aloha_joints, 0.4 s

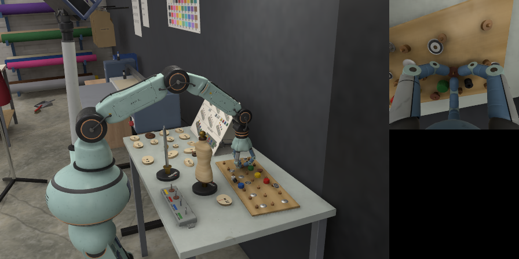R joints 5 58 68 0 50 -43, 630 -51 19, 0 0 -100, 79 62 0, 18, tips 0 -18 133, 14 8 133, -14 8 133. Torso joints 321. Base. Camera -77 -1394 782, 32 88 -35, 93 -35 -5
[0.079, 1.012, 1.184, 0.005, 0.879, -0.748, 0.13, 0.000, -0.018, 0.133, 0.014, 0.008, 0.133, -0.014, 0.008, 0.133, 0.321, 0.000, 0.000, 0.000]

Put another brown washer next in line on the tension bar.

[0.079, 0.995, 1.190, 0.005, 0.890, -0.748, 0.02, 0.000, -0.014, 0.131, 0.009, 0.006, 0.129, -0.010, 0.006, 0.129, 0.321, 0.000, 0.000, 0.000]
